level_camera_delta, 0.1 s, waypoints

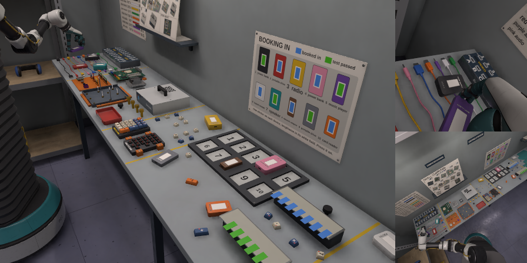R -750 521 1984, 0 100 1, 48 0 88, 84, tips 16 -3 126, 23 96 127, 6 95 125, -10 41 57, -21 41 52. Base. Camera 634, 0 49 87, 100 -1 0

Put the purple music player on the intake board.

R566480454499503499485t501547497i499482502m500476496r499500499l500501499 B500500500
